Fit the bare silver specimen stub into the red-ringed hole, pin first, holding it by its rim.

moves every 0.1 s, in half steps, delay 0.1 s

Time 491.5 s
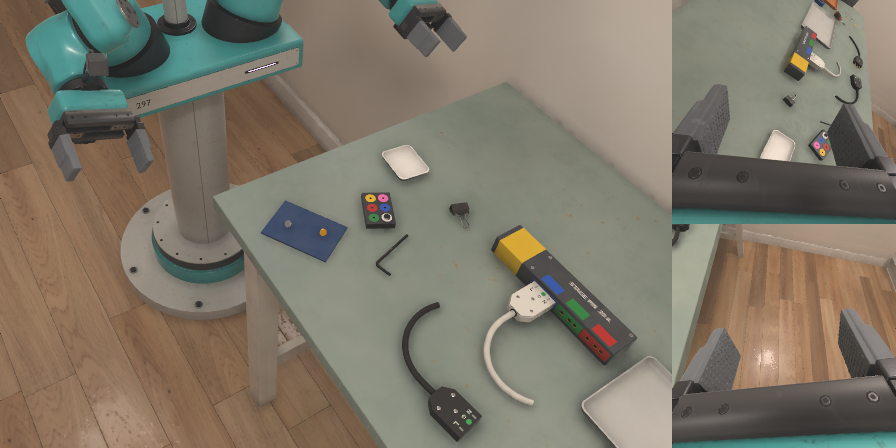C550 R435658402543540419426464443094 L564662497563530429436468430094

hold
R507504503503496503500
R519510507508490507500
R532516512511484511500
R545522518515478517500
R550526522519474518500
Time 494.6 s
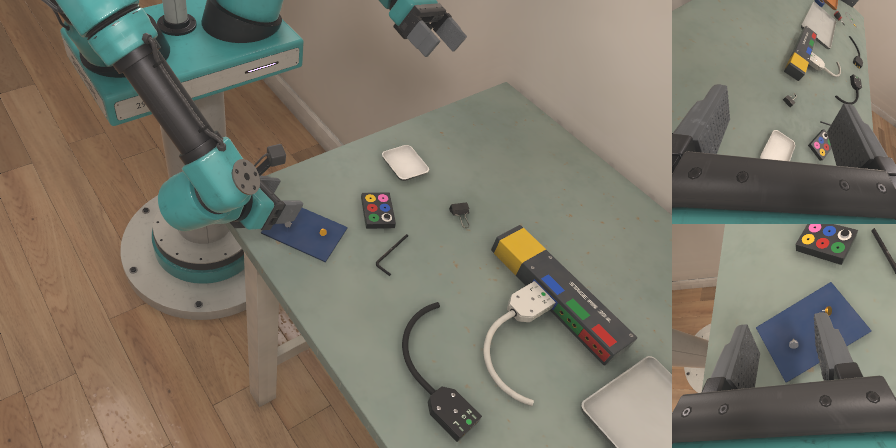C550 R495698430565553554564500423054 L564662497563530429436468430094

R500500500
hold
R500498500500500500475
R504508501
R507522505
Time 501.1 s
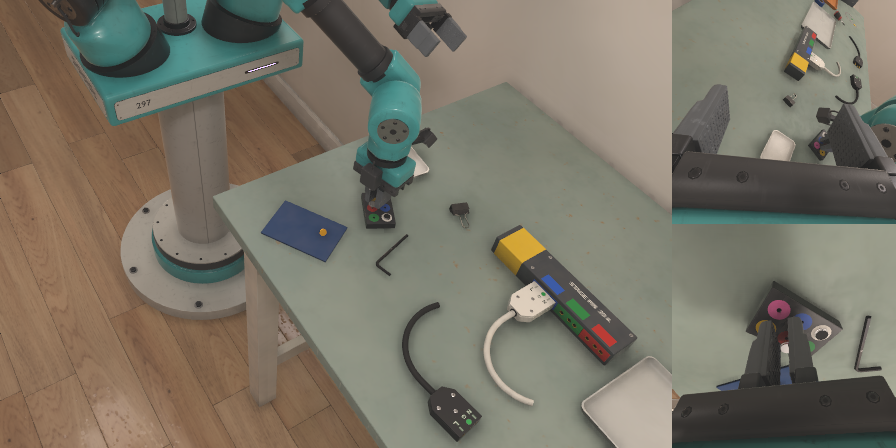C550 R536710445500600500575500433012 L564662497563530429436468430094

hold
R500502500
hold
R500504500
R500506500
R500506500
R500510500
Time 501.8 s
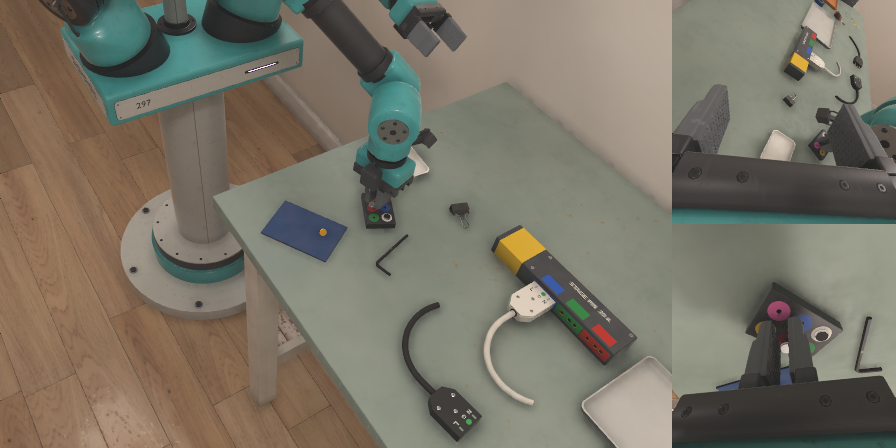C550 R536710445500600500575500433012 L564662497563530429436468430094

R500512500
R500514500
R500500500
hold
hold
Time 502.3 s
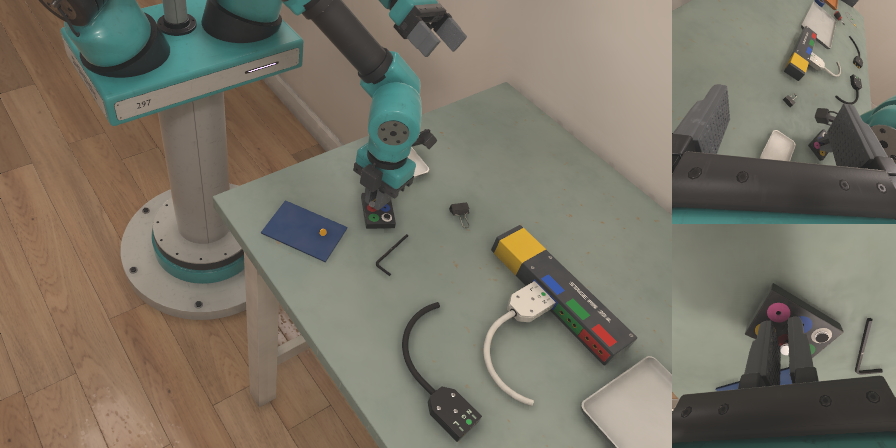C550 R536711445501600500575500433012 L564662497563530429436468430094

hold
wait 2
R500496500
R500494500
hold
R500498500
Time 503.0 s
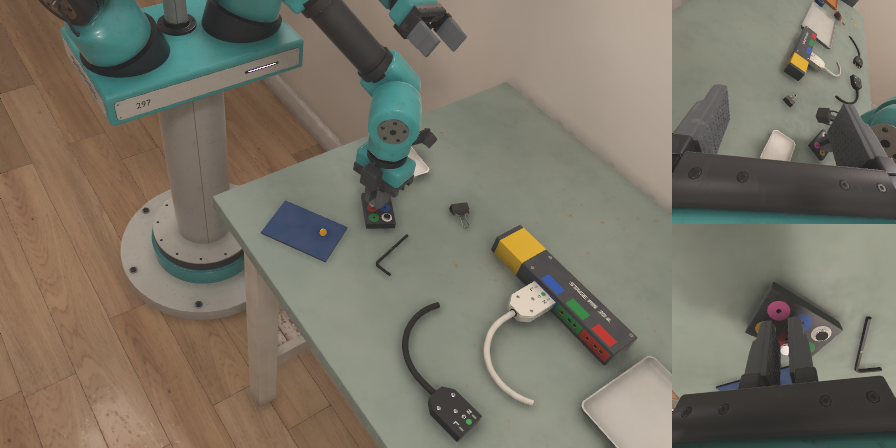C550 R536710445500600500575500433012 L564662497563530429436468430094

R500498500
hold
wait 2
R502502501
R504504501
R502506501
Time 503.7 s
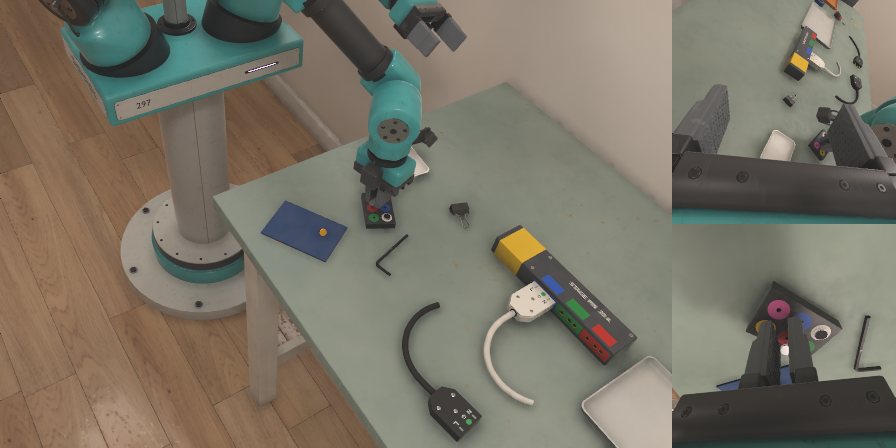C550 R537710445500600500575500433012 L564662497563530429436468430094

R500506500
R500506500
R500506500
R500506500
R500508500
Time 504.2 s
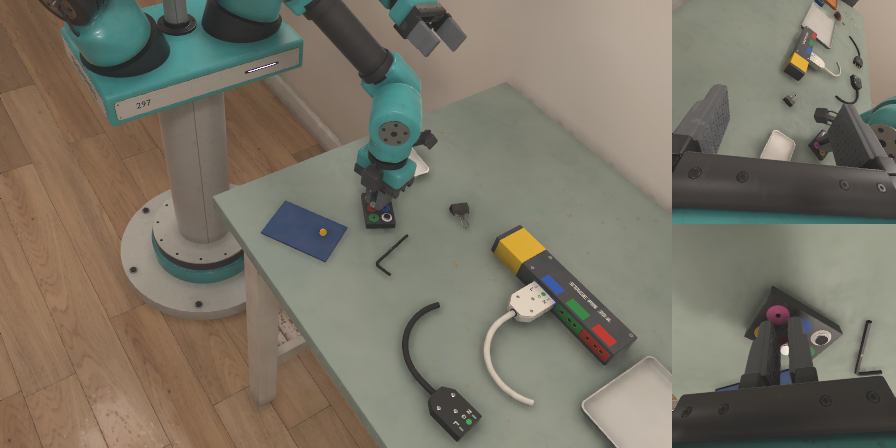C550 R537711445500600500575500433012 L564662497563530429436468430094

R500510500
R500508500
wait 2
R500502500
R500500500
hold
R500500500500500500510
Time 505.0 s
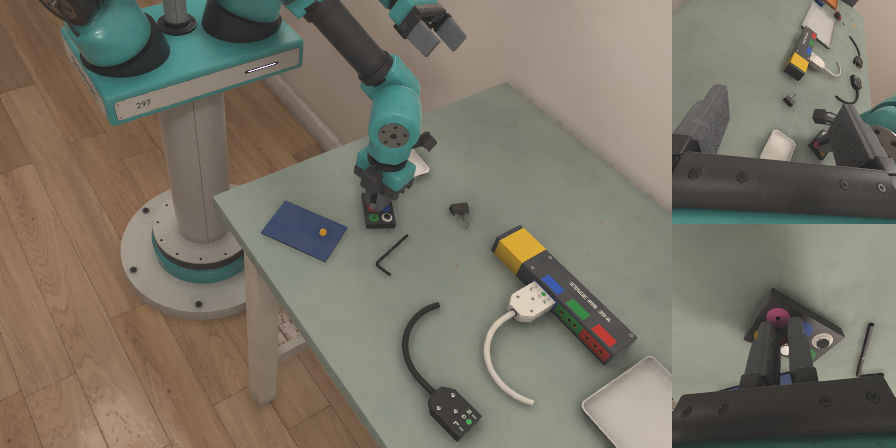C550 R537712445500600500575500433012 L564662497563530429436468430094

R500500500499500502506
R500498500
R500488500
R499474502499500497522
R494458504493500486500
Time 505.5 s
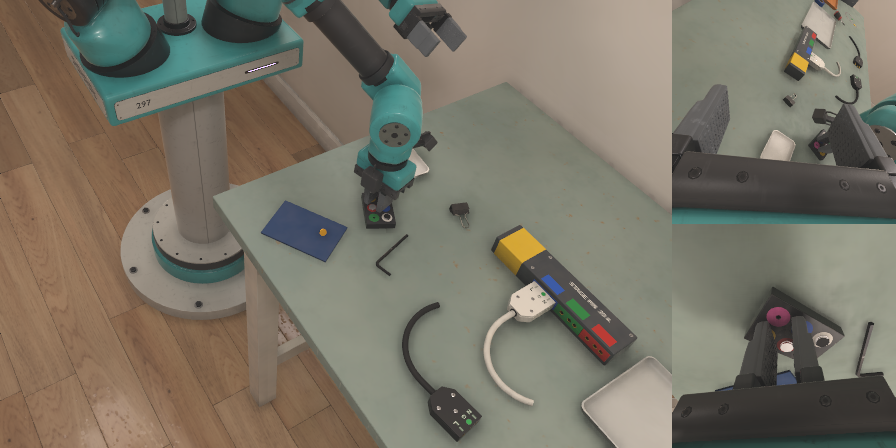C550 R537711445500600500575500433019 L564662497563530429436468430094

R489444506486500475527
R484434509482500469500
R483436510482500469500
R486444509486498475500
R488458508490498481500
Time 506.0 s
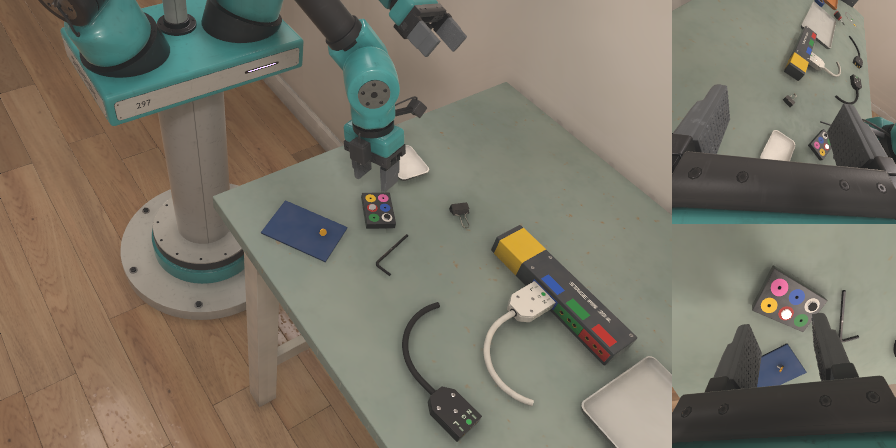C550 R533695447523596486572474435050 L564662497563530429436468430094

R494476504494500487500
hold
R500502500
hold
hold
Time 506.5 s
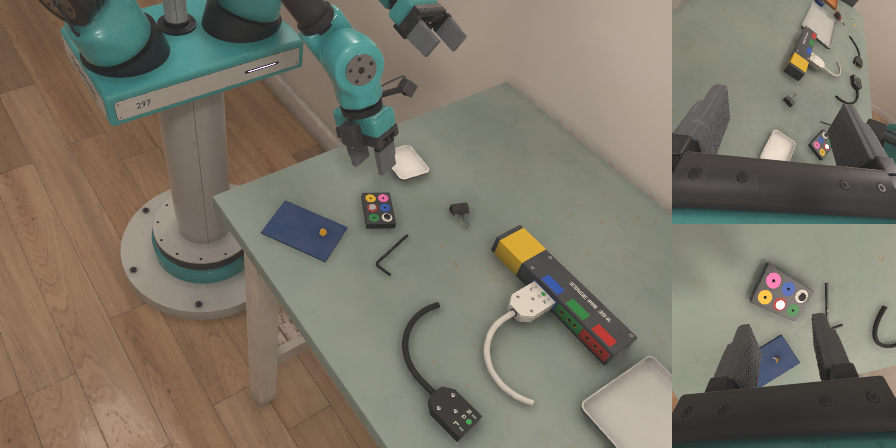C550 R532691448530594483570466437050 L564662497563530429436468430094

hold
hold
hold
hold
hold
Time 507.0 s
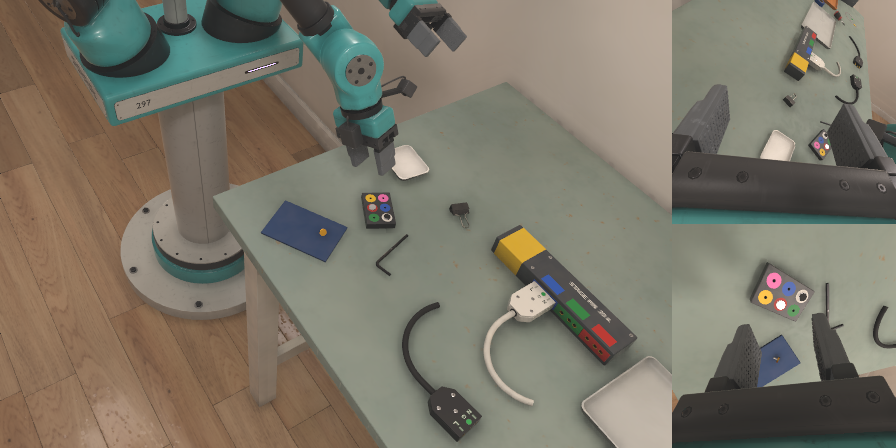C550 R532691448530594483570466437050 L564662497563530429436468430094

hold
hold
hold
hold
hold
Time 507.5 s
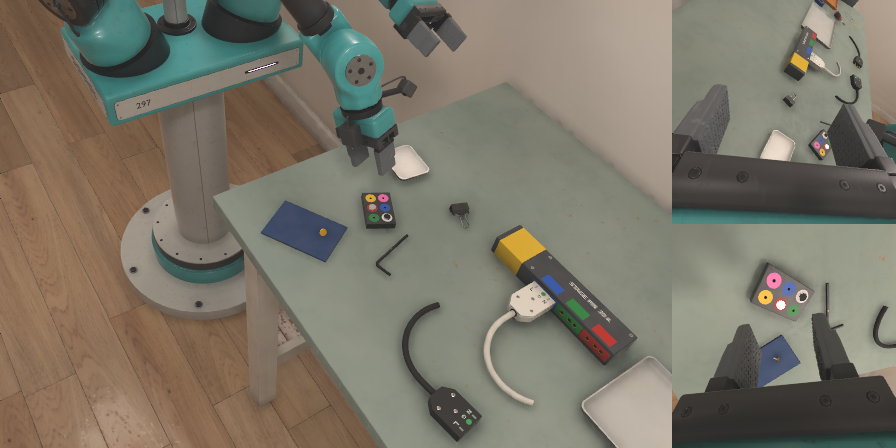C550 R532691448530594483570466437050 L564662497563530429436468430094

done
